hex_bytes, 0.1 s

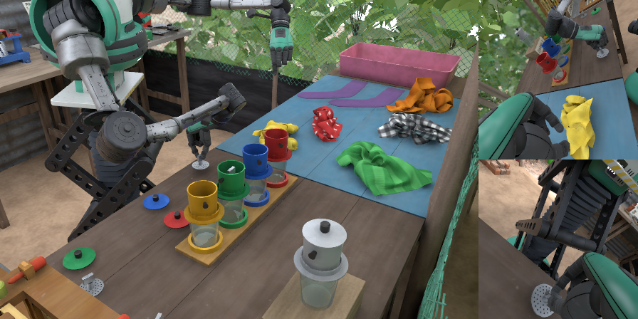R -124 594 1047, -1 100 0, -87 -1 49, 0, tips 15 38 124, 16 56 125, 6 44 72, -10 40 64, -21 39 58. L 117 429 1338, 0 100 0, 6 0 100, 5, tips 15 -32 124, 15 -61 125, 6 -44 74, -10 -40 66, -21 -39 60. Base. Camera 649, -1 51 86, 100 1 0

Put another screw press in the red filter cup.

7E975B7148027FE7B6FFF8008008008008008008008017F28037FF7E98078017E9800800800800800800F24800800800800800800800800800800800800800800800800800800
